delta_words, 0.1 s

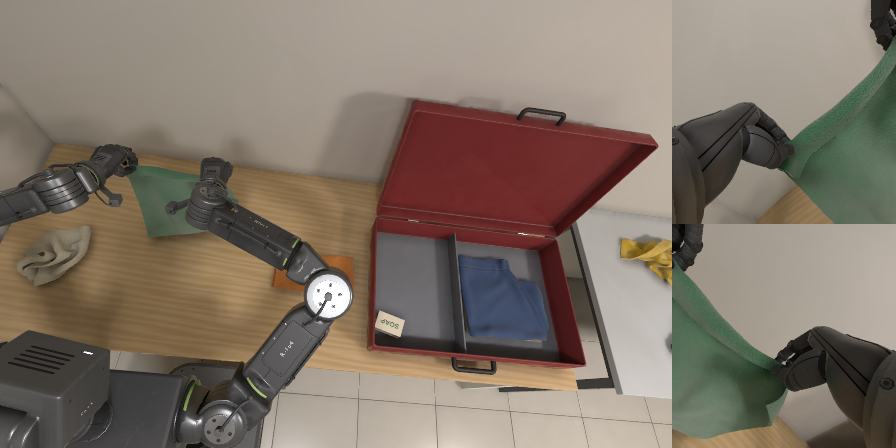R -211 755 492, -4 93 37, -10 -37 92, 0, tips 19 38 102, 21 52 106, 4 47 105, -11 42 103, -23 43 92. L -407 755 506, 8 93 37, -19 38 -91, 0, tips 14 -37 102, 14 -50 105, 3 -48 104, -11 -44 102, -23 -45 92. Base. Camera 1965, 11 89 45, 99 -12 0

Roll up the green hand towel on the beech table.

R right 1 up 32 near 1 tipaway 0t499523486i495478491m500493497r500500500l500500500 L left 1 up 32 near 1t503477487i503519492m500506497r500499500l500500500 B500500500
